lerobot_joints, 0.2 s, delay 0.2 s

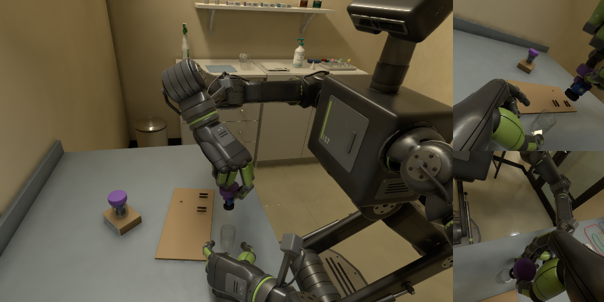R joints 90 -3 -65 66 112 -96 -56, 405 118 934, 0 -3 -100, -66 75 -2, 33, tips 15 23 124, 24 70 125, 7 71 125, -10 42 56, -22 41 52. L joints 20 72 -34 115 123 -31 13, 413 172 816, -17 -87 -46, -98 20 -1, 35, tips 15 -12 125, 15 -81 126, 7 -43 74, -10 -40 66, -21 -39 59. Torso joints 257. Base. Camera 500 518 1272, -18 -83 -53, -98 18 5
{"right_j1.pos": 89.9, "right_j2.pos": -2.5, "right_j3.pos": -64.9, "right_j4.pos": 65.7, "right_j5.pos": 111.7, "right_j6.pos": -95.9, "right_j7.pos": -56.5, "right_grip.pos": 34, "right_thumb_x.pos": 14.9, "right_thumb_y.pos": 22.5, "right_thumb_z.pos": 123.9, "right_index_x.pos": 24.4, "right_index_y.pos": 69.6, "right_index_z.pos": 125.3, "right_middle_x.pos": 6.5, "right_middle_y.pos": 70.6, "right_middle_z.pos": 125.3, "right_ring_x.pos": -10.3, "right_ring_y.pos": 41.9, "right_ring_z.pos": 56.3, "right_little_x.pos": -21.8, "right_little_y.pos": 41.3, "right_little_z.pos": 51.6, "left_j1.pos": 20.5, "left_j2.pos": 71.9, "left_j3.pos": -34.1, "left_j4.pos": 115.4, "left_j5.pos": 122.7, "left_j6.pos": -31.2, "left_j7.pos": 13.0, "left_grip.pos": 36, "left_thumb_x.pos": 15.1, "left_thumb_y.pos": -12.4, "left_thumb_z.pos": 124.5, "left_index_x.pos": 15.3, "left_index_y.pos": -81.0, "left_index_z.pos": 125.6, "left_middle_x.pos": 6.6, "left_middle_y.pos": -43.5, "left_middle_z.pos": 74.0, "left_ring_x.pos": -9.6, "left_ring_y.pos": -39.8, "left_ring_z.pos": 65.8, "left_little_x.pos": -20.7, "left_little_y.pos": -39.2, "left_little_z.pos": 59.3, "t1.pos": 256.8, "forward.pos": 0.0, "left.pos": 0.0, "turn_left.pos": 0.0}

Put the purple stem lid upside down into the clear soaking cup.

{"right_j1.pos": 94.1, "right_j2.pos": -8.8, "right_j3.pos": -78.2, "right_j4.pos": 53.6, "right_j5.pos": 123.1, "right_j6.pos": -101.3, "right_j7.pos": -87.2, "right_grip.pos": 19, "right_thumb_x.pos": 17.3, "right_thumb_y.pos": 49.1, "right_thumb_z.pos": 115.9, "right_index_x.pos": 21.8, "right_index_y.pos": 56.0, "right_index_z.pos": 121.1, "right_middle_x.pos": 5.9, "right_middle_y.pos": 55.5, "right_middle_z.pos": 120.1, "right_ring_x.pos": -10.5, "right_ring_y.pos": 42.1, "right_ring_z.pos": 55.8, "right_little_x.pos": -21.5, "right_little_y.pos": 41.8, "right_little_z.pos": 51.1, "left_j1.pos": 20.4, "left_j2.pos": 71.8, "left_j3.pos": -34.1, "left_j4.pos": 115.3, "left_j5.pos": 122.7, "left_j6.pos": -31.1, "left_j7.pos": 12.9, "left_grip.pos": 37, "left_thumb_x.pos": 15.1, "left_thumb_y.pos": -11.8, "left_thumb_z.pos": 124.5, "left_index_x.pos": 14.5, "left_index_y.pos": -81.1, "left_index_z.pos": 125.5, "left_middle_x.pos": 6.4, "left_middle_y.pos": -43.9, "left_middle_z.pos": 73.7, "left_ring_x.pos": -9.7, "left_ring_y.pos": -39.7, "left_ring_z.pos": 65.8, "left_little_x.pos": -21.1, "left_little_y.pos": -39.2, "left_little_z.pos": 59.6, "t1.pos": 258.0, "forward.pos": 0.0, "left.pos": 0.0, "turn_left.pos": 0.0}
